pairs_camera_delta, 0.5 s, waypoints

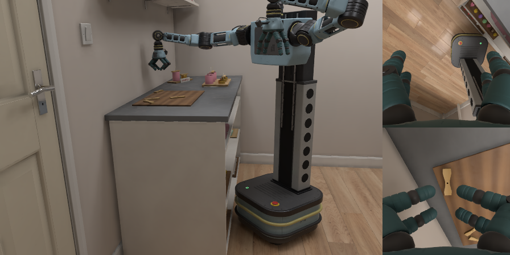R -201 -360 2092, 4 96 27, 88 10 -47, 25, tips 19 -20 110, 19 20 109, -19 20 109, -19 -21 109. L 338 -316 1355, 4 96 27, -50 -22 84, 112, tips 19 66 131, 19 -66 131, -19 -66 131, -19 66 131. Base. Camera 1171, -4 -96 -27

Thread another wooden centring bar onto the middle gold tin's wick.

R: position x=+0 y=+0 z=+1 rotation rx=-0.1 ry=+0.0 rz=+0.0 grip=-1 index index_x=+0 index_y=+0 index_z=+0 middle middle_x=+0 middle_y=+0 middle_z=+0 ring ring_x=+0 ring_y=+0 ring_z=+0 | L: position x=-1 y=-1 z=+1 rotation rx=-0.1 ry=+0.0 rz=-0.1 | base forward=+0 left=+0 turn_left=+2.4
